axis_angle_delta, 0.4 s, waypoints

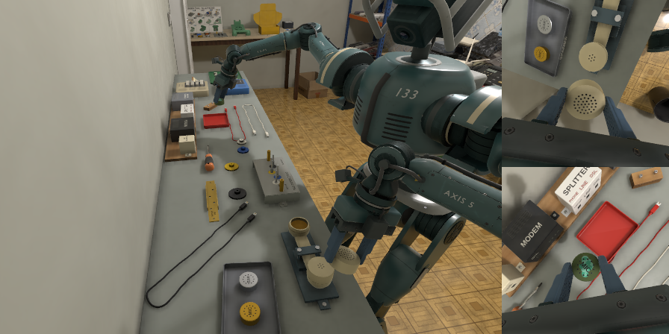R 275 -727 157, 23 -34 -91, -82 -57 1, 41. L 392 219 157, 29 -1 -96, -92 28 -28, 57. Base. Camera 740 518 629, -38 -76 -53, -89 45 -1

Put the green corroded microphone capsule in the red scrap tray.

right position: -0.9 -8.6 -7.6; rotation: -0.05 -0.01 -1.00 13.6; gripper: 3.1
left position: 0.0 0.0 0.0; gripper: 4.7
base: 0.0 0.0 0.0
